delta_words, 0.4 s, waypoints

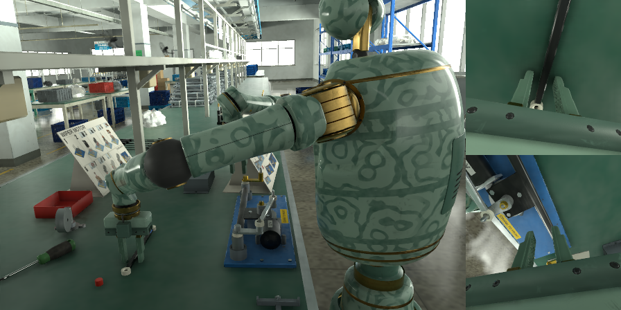R 5 317 1073, 5 99 13, -96 1 29, 27. L -283 488 869, 1 100 -1, 100 -1 -6, 33. Base. Camera 500, -1 25 97, 100 4 0

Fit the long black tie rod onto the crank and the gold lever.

R right 0 L down 1 near 1 close 33 B500500500
